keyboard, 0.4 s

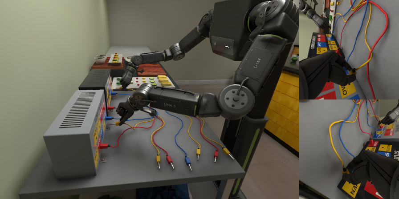R -172 404 1017, -58 78 23, 1 29 -96, 2, tips 14 29 104, 15 50 105, 5 38 53, -9 36 47, -18 35 43. L -119 404 599, -54 81 -21, 20 -11 -97, 3, tips 14 -28 104, 14 -49 106, 6 -38 53, -9 -36 47, -19 -35 42. Base. Camera 460, 1 44 90, 100 -2 0

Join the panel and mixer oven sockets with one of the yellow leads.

R> a6 f8 s1 q3 l1 x2 thumb 2 -1 -1 L> a7 f6 e2 x3
